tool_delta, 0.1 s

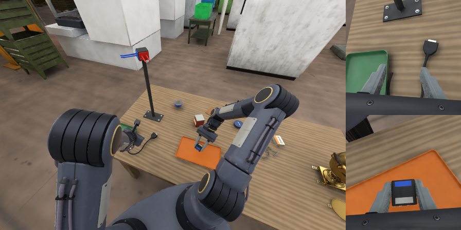R 157 686 361, -45 74 -50, -74 0 67, 39. L -211 637 417, 1 76 65, 85 33 -40, 58. Base. Camera 763, 0 74 67, 100 0 0

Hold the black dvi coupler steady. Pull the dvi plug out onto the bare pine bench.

R497500503500500500490 L500500500 B500500500
